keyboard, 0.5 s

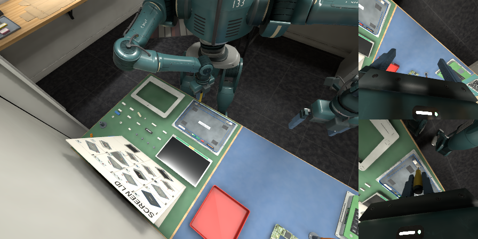R 78 703 512, -1 100 0, 85 1 52, 19. L 412 511 231, 0 100 0, 97 0 -23, 110. Base. Camera 802, -4 88 47, 100 4 0

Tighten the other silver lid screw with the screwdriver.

R> r1 w1 e51 x19
